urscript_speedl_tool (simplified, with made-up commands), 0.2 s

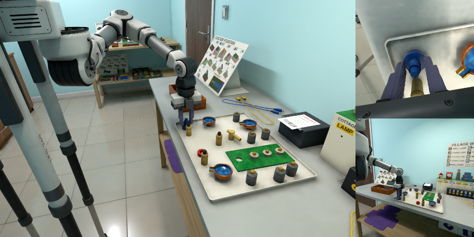R 19 426 745, -1 100 0, 96 1 28, 30. Base. Camera 1262, -2 48 88, 100 4 0

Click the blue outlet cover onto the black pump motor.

speedl(in_tool([-0.001, 0.001, 0.011, 0.00, 0.00, 0.00]), a=5)
rq_move(185)
set_base([0.000, 0.000, 0.00])
